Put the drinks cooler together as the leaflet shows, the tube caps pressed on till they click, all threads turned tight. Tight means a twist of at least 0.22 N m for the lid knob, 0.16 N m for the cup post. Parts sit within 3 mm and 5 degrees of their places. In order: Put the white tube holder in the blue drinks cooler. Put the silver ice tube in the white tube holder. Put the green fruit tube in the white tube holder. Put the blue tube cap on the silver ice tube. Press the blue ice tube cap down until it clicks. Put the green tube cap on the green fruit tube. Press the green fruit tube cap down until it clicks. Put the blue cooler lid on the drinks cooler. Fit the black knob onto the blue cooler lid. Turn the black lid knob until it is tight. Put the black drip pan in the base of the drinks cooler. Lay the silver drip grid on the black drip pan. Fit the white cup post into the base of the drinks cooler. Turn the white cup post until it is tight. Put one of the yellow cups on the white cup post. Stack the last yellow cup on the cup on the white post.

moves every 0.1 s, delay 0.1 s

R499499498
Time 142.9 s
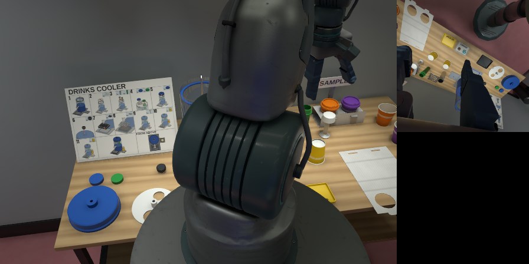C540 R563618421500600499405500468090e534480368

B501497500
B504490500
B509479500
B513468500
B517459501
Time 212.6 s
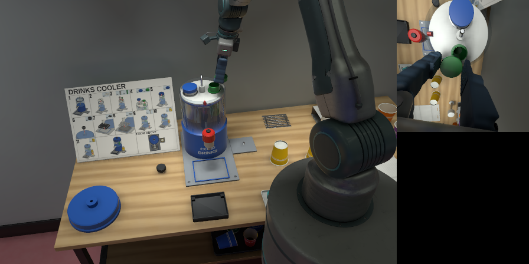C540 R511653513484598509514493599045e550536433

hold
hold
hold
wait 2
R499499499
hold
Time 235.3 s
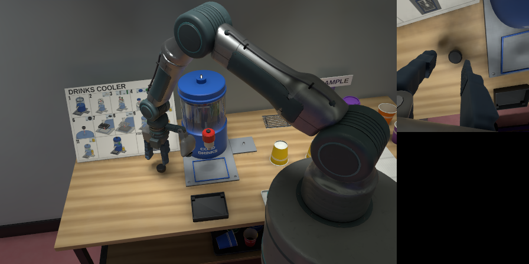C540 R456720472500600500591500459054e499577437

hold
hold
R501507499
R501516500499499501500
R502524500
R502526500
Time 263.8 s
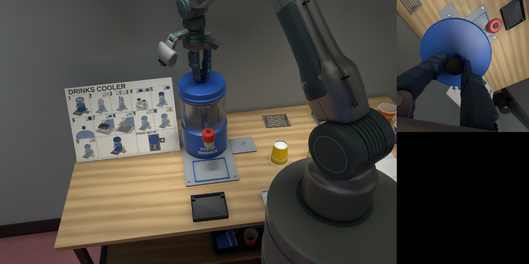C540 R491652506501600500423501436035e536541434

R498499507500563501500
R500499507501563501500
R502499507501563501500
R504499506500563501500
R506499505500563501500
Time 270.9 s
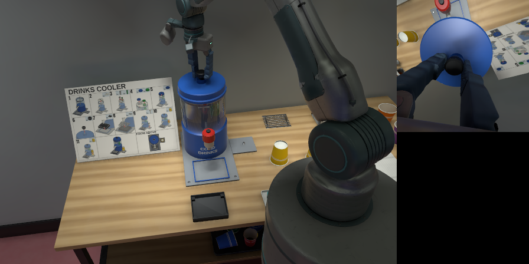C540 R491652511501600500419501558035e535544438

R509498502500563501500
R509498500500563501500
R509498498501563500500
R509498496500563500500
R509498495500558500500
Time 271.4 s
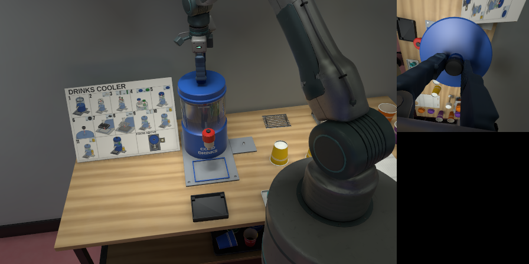C540 R495652513500600500515500599034e537544438

R508498494499550500500
R505498494500535500500
R502498496500517500500
hold
hold
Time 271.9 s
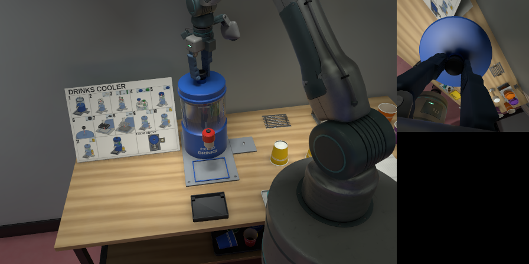C540 R498652511500600500576500566034e539542437

R501498499499501500512
hold
hold
hold
hold
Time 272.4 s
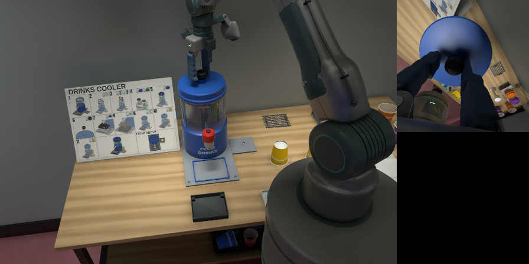C540 R498652511500600499576500565046e539543437

hold
R501499499500498500500
R501499501500489500500
R500499504501477500500
R497499505501462500500
R494499504500452500500
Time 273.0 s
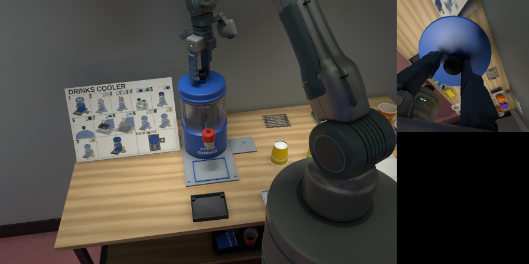C540 R498652512500600500561500580046e539543438

R493499501500453500500
R494499498500462500460
R496498497501478500460
R499498497500492500460
R500498498
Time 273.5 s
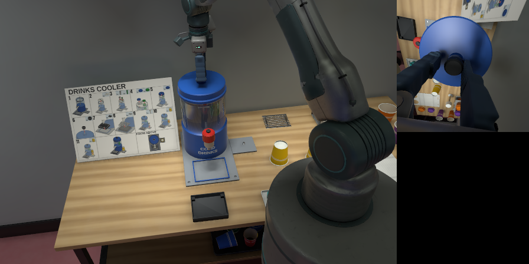C540 R495652513501600500502500600038e537545439

R500498498500501500490
R500498498500501501490
R501498498500504501490
R503498498500519500500
R506498497500537500500
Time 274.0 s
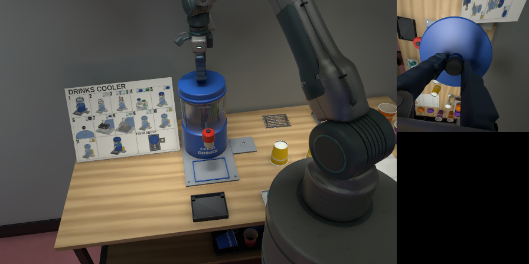C540 R495652513500600500505500600035e537544439

R508498496500548500500
R508498494500548500500
R506498494500541500500
R504498495500531500500
R502498496500518500500
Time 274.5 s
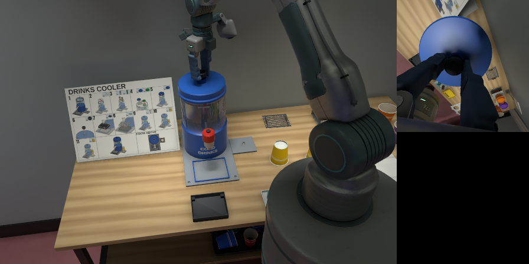C540 R498652512500600500569500573035e539543438

R501498498
hold
hold
R501498499500501500512
hold
hold
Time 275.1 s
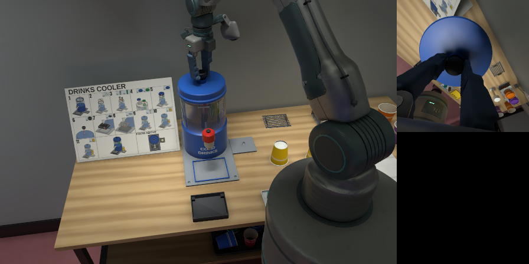C540 R498652511501600500575500566034e539543437

hold
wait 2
R501498499
R502497500
R503488500
R502475500
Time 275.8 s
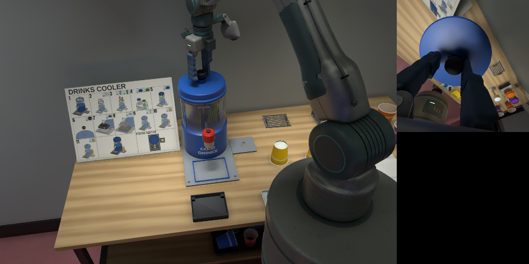C540 R498652511501600500576500565046e539542437

R501466495500495501500
R499468488501486503500
R498477478502475504474
R497487471503466506500
R496496465502460507500
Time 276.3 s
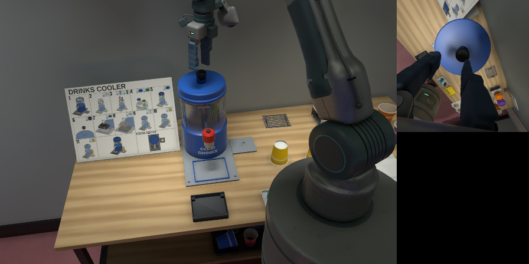C540 R498639506496600501558501581046e543536430

R496504464501458507500
R496510463500457507500
R497515464499457508500
R497518463498457508500
R498522462497457508500
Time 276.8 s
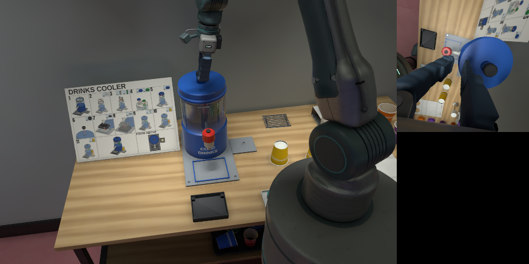C540 R496643488484599494488504599020e547530421

R498525462496457507500
R499527462495458507500
R499529462494458506500
R499531462493458506500
R500533462493457505500
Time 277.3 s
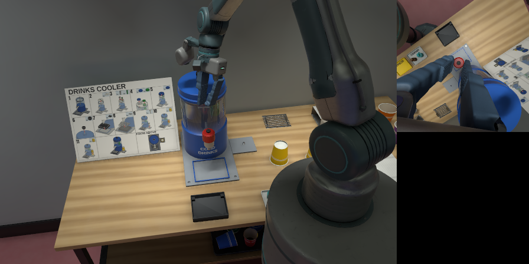C540 R495657469485595473423506564020e544532424

R501533462492458504500
R502533462491458503500
R502534463491458502500
R502535463491458501500
R503535463491459500500
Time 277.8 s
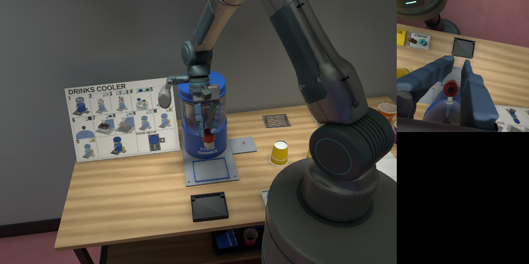C540 R495674450507589456400505494020e531542431

R504536464491459498500
R504536465491459497500
R504536465491459496500
R504536466492460495500
R504536467493460493500
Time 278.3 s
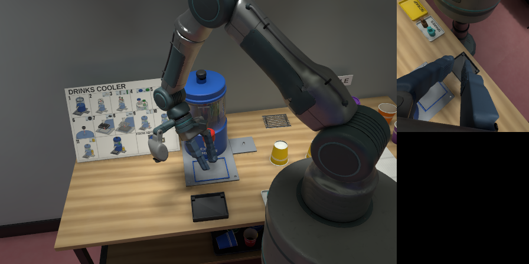C540 R497693433544581460430503428020e509557430

R504536467494460492500
R503535469496461492500
R502532472497464493500
R502526477498470494500
R502520482499478495500
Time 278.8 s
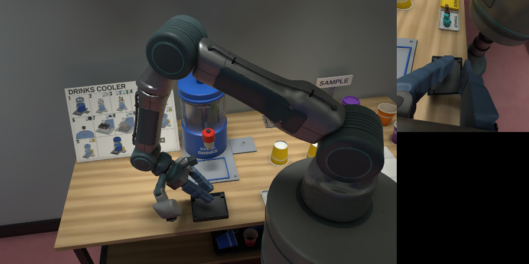C540 R498711418571570494491501400020e486575412

R501513489500486497500
R501506494500493499500
hold
hold
hold
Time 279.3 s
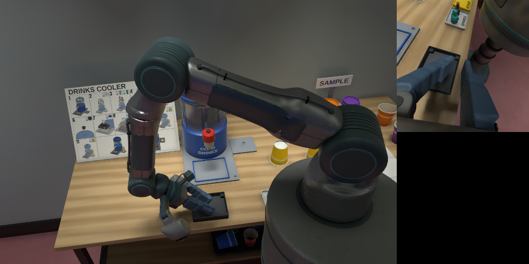C540 R499716414574567507509500400020e480582401

hold
R500507501
R499516502
R499525502
R500526501
R501522500
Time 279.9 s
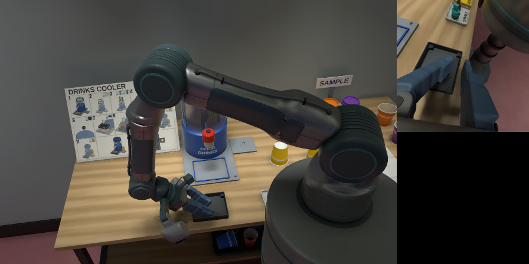C540 R498722414574567507509500400020e478588402

R501515500500500501500
R501509501
R501504502
hold
R501499500
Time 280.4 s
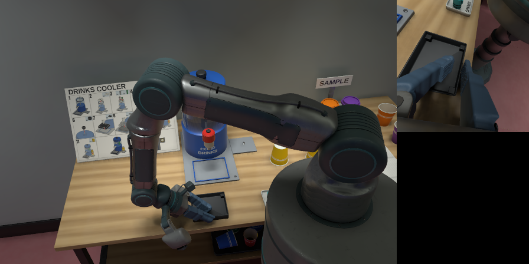C540 R498730415574567506509500400020e476595404

R500499500500500500480
hold
hold
hold
hold
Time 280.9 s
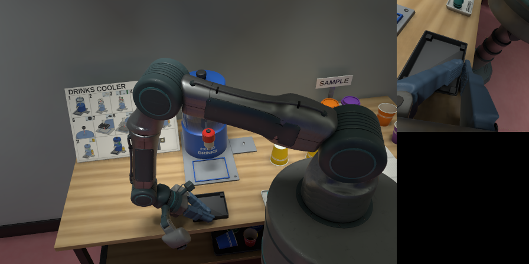C540 R498730415574567506509500400002e476595404

hold
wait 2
R502487499
R501476501
R497474508
R493481518
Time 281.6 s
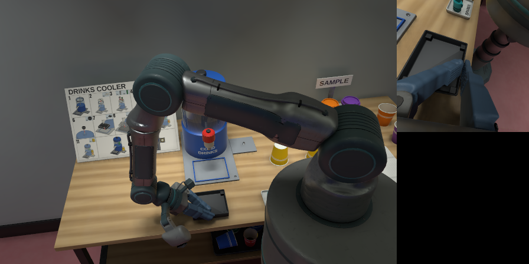C540 R498726415574567506509500400002e477591404

R487487534501499500500
R483490548
R481493557
R482497558
R485500554500499500500
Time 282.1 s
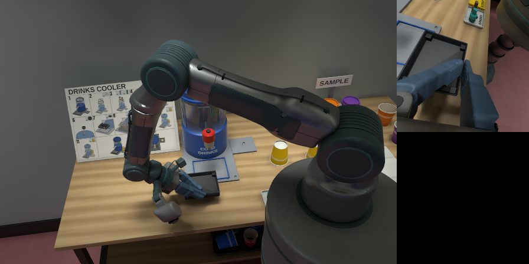C540 R490719434574567507509500400002e481590414

R488501548
R491501538
R494501527
R497500514501498500500
hold
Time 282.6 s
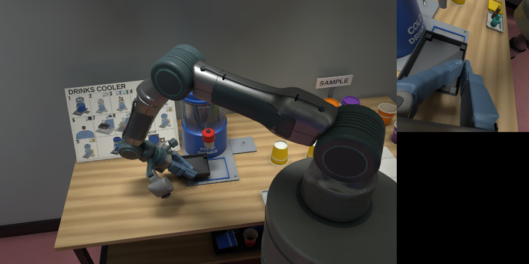C540 R484720456574567507509499400002e484598425

hold
hold
hold
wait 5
R509499500499501500500
R518500500498501501500
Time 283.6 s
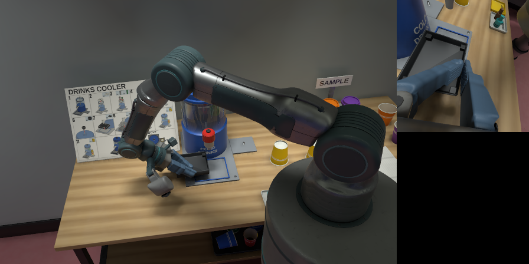C540 R483720457574567508511500401002e484599425

R528501501497500502500
R531501501497500502500
R529501501497500501500
R524501500497501500500
R516501500
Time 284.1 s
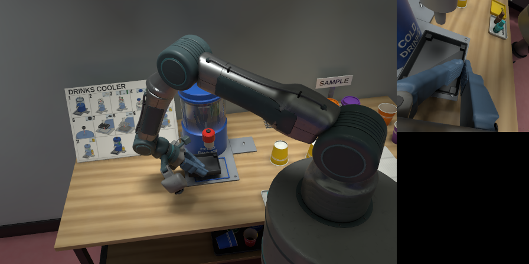C540 R495721458572569504510495401002e488594430

R509501500499500500500
R504504501
R503507501
R503507501
R502504500
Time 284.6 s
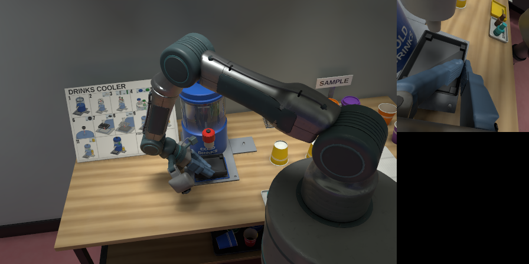C540 R500724458573569502510493401002e489595432

R502501501
R503500503
R503501503
R502503501
R501504500
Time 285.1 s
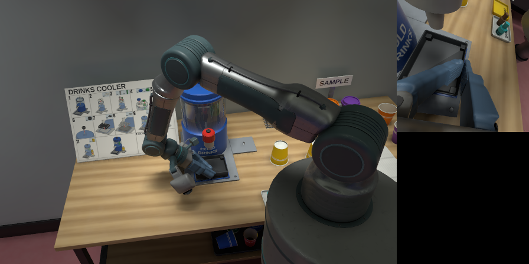C540 R501726459573569502510493401002e490596433

R501503500500500501510
R501502500
hold
hold
hold
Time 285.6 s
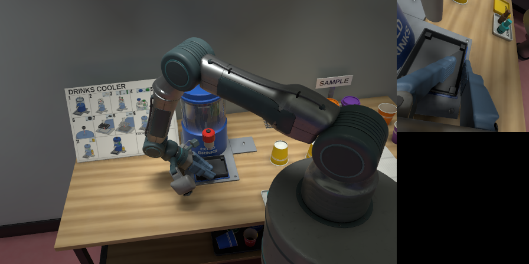C540 R501727459572569502510493401016e489598434

R501497499
R501496498
R502496497
hold
R501498499
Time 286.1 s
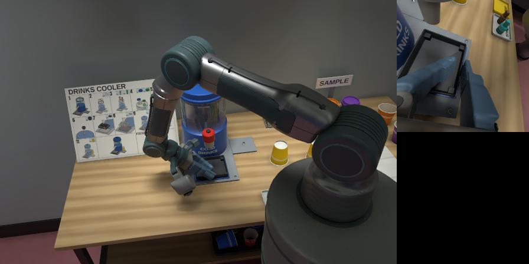C540 R501727459572569502510493401016e489597433

hold
hold
R491483499
R481466498500499500500
R472449498501498501500
R472442497501496501532
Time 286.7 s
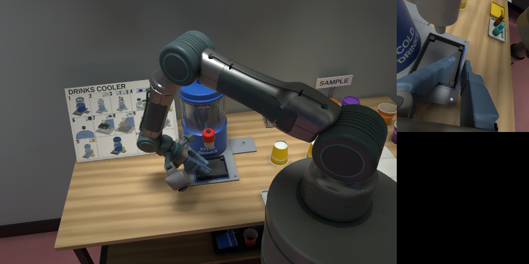C540 R496718458572569503511493401016e489592431

R475435499501495503500
R483433500501493503500
R496434502501494504500
R510439503500495504500
R529447503499499505500
